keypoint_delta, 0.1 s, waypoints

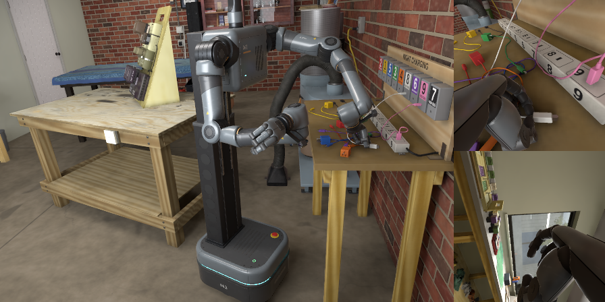R 40 383 881, -85 49 -21, -5 -47 -88, 16, tips 17 24 107, 26 69 109, 6 44 75, -13 40 67. L 563 576 1293, 38 90 -19, -29 -8 -95, 0, tips 17 -35 108, 24 -51 109, 6 -44 75, -13 -40 66. Base. Camera 1438, -3 39 92, 100 8 0

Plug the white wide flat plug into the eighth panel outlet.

R499499500501502504501499496t500500500i500500500m500500500r500500500 L500500500500501500501501500t502487494i499512492m500500497r500500498 B500500500
